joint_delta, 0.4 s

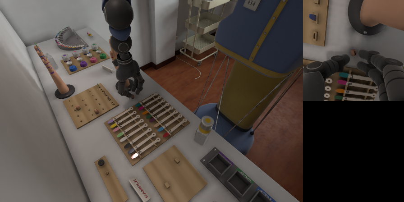R joints 112 34 -125 116 -65 8 -27, 670 -186 827, -3 -3 -100, -97 -25 3, 16, tips 0 -20 177, 15 19 178, -15 19 178. Torso joints 615. Base. Camera 853 332 1365, -32 -58 -75, -85 53 -5

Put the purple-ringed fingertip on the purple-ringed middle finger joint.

R483496496495506484501499t500499500i500500500m500500500 B500500500
